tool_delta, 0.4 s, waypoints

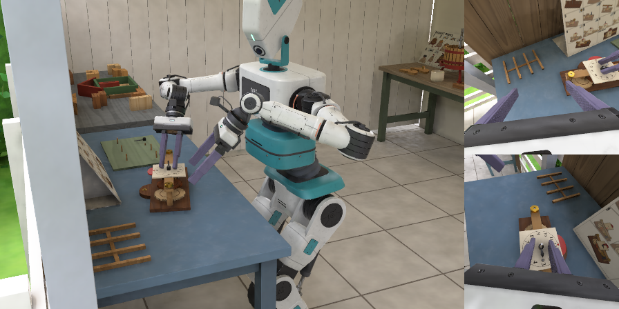R -223 682 1673, -10 79 -60, -99 0 17, 35. L -117 600 1432, -66 75 -4, -6 0 100, 127. Base. Camera 784, 0 36 93, 100 1 0

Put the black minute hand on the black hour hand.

R506500492499501501499 L500501500500501500500 B500500500
